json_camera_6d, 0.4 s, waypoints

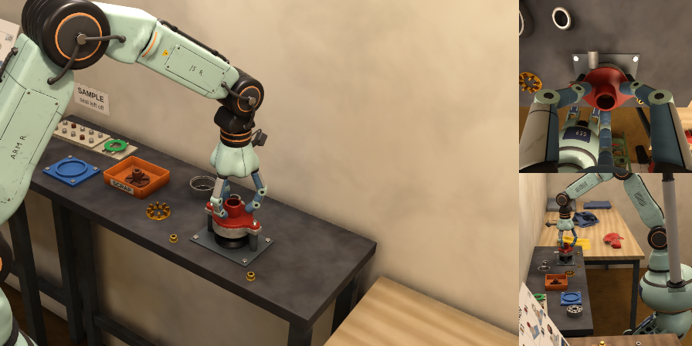R -53 65 1333, -5 85 53, 44 49 -75, 47, tips 0 -32 146, 27 16 146, -27 16 146. Base. Camera 855, 5 -85 -53
{"arm": {"position": [-0.053, 0.065, 1.333], "rotation": [0.895, -0.193, 0.403, 0.443, 0.494, -0.748], "gripper": 0.047, "thumb": [0.000, -0.032, 0.146], "index": [0.027, 0.016, 0.146], "middle": [-0.027, 0.016, 0.146]}, "base": [0.000, 0.000, 0.000]}

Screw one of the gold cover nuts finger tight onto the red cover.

{"arm": {"position": [-0.054, 0.050, 1.323], "rotation": [0.895, -0.188, 0.405, 0.443, 0.489, -0.751], "gripper": 0.028, "thumb": [0.000, -0.021, 0.146], "index": [0.018, 0.010, 0.146], "middle": [-0.019, 0.011, 0.146]}, "base": [-0.001, 0.000, 0.000]}
